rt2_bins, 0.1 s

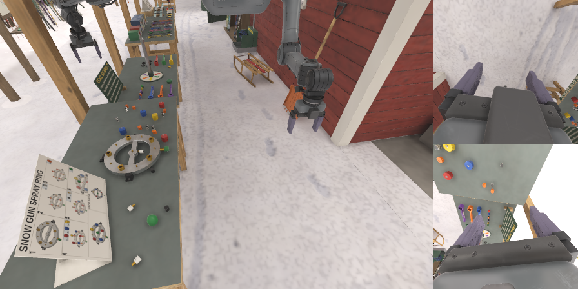R -40 -798 432, -23 -13 -96, 46 -89 1, 94. L 542 206 304, 0 0 -100, 0 -100 0, 94. Base. Camera 1157 -175 832, -73 4 -69, 8 100 -3

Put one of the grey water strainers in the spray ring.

0 118 126 125 127 122 112 0 128 128 128 128 128 128 0 128 128 128
